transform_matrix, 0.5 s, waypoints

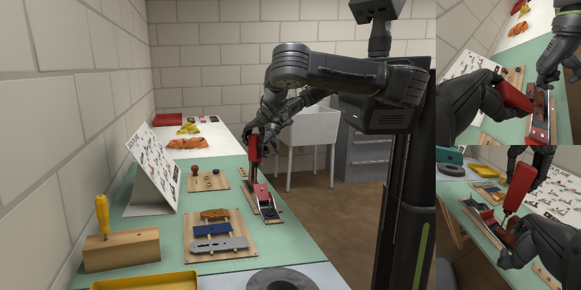R 380 -160 971, -19 29 -94, 84 54 0, 18, tips 14 18 90, 14 61 92, 6 37 62, -8 34 55, -18 33 50. L 445 -83 1056, -2 -4 -100, -79 61 -1, 35, tips 4 -15 103, 18 -61 105, 4 -63 106, -11 -62 103, -24 -58 92. Base. Camera 483 1016 1357, 10 -96 -27, -100 -9 -3
right matrix: -0.504 0.843 -0.186 0.380 0.793 0.537 0.288 -0.160 0.343 -0.003 -0.939 0.971; gripper: 0.018; thumb: 0.014 0.018 0.090; index: 0.014 0.061 0.092; middle: 0.006 0.037 0.062; ring: -0.008 0.034 0.055; little: -0.018 0.033 0.050
left matrix: -0.607 -0.794 -0.017 0.445 -0.793 0.608 -0.042 -0.083 0.043 -0.012 -0.999 1.056; gripper: 0.035; thumb: 0.004 -0.015 0.103; index: 0.018 -0.061 0.105; middle: 0.004 -0.063 0.106; ring: -0.011 -0.062 0.103; little: -0.024 -0.058 0.092
base: 0.000 0.000 0.000

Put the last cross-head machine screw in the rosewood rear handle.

right matrix: -0.513 0.840 -0.179 0.380 0.791 0.543 0.281 -0.159 0.333 0.002 -0.943 0.971; gripper: 0.019; thumb: 0.014 0.018 0.091; index: 0.013 0.060 0.091; ring: -0.008 0.034 0.054; little: -0.018 0.033 0.049
left matrix: -0.608 -0.794 -0.017 0.443 -0.793 0.608 -0.041 -0.083 0.043 -0.012 -0.999 1.054; gripper: 0.020; thumb: 0.013 -0.058 0.085; index: 0.017 -0.037 0.096; middle: 0.004 -0.049 0.101; ring: -0.010 -0.056 0.102; little: -0.023 -0.058 0.091
